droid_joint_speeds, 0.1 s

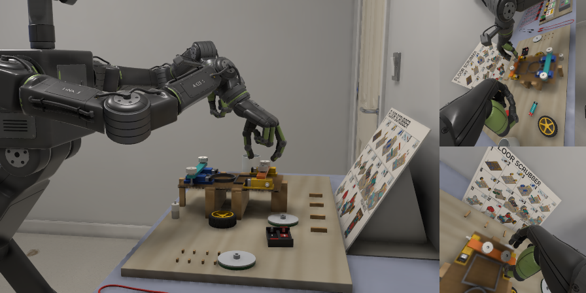R joints 77 12 -67 79 38 -93 64, 604 -27 988, -1 -1 -100, 99 -15 -1, 43, tips 15 18 124, 24 76 125, 6 76 125, -10 40 64, -21 38 58. L joints 78 62 -61 115 89 -73 7, 455 203 1045, -1 0 -100, -71 71 1, 0, tips 17 -40 106, 20 -52 107, 7 -44 68, -10 -41 60, -22 -40 55. Torso joints 411. Base. Camera 699 -1193 1221, -17 97 -18, 99 17 -1

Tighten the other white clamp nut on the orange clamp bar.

[0.00, 0.00, 0.00, 0.00, 0.00, 0.00, 0.00, 0.56, 0.000, 0.000, 0.000, 0.000, 0.000, 0.000, 0.000, 0.000, 0.000, 0.000, 0.000, 0.000, 0.000, 0.000, 0.000, 0.00, 0.00, 0.00, 0.00, 0.00, 0.00, 0.00, 1.00, 0.000, 0.000, 0.000, 0.000, 0.000, 0.000, 0.000, 0.000, 0.000, 0.000, 0.000, 0.000, 0.000, 0.000, 0.000, 0.000, 0.000, 0.000, 0.00]
